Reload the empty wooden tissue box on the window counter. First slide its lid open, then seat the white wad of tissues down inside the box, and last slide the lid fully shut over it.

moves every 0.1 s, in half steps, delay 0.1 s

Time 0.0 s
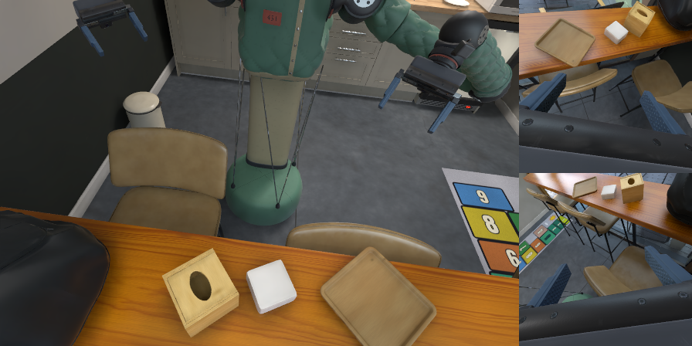C550 R418591431556556439424507436110e372501575 L590596373451567444422495562110e711621460

R501498502 L501498502
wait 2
R502500504
R502500504501498497500e484518494
R502502504e478528495
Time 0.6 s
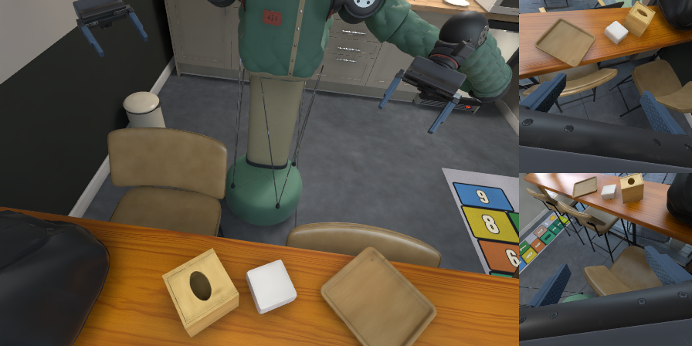C550 R419591431556556439424507436110e372501575 L590596373451567444422495562110e711621460

R502504504500496496500e475530494
R504506505502496495500e473534493
R505508502504496494500e470540492
R505510502505494496500e466546489
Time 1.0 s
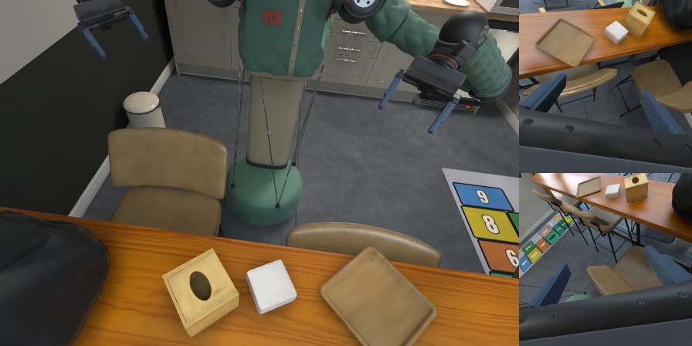C550 R419592431560555441426510434110e368507576 L590596373451567444422495562110e711621460

R507512501503494497500e465552490
R506514499505494496500e461558487
R508516499505494496500e461562482
R509518496505494496500e460566481
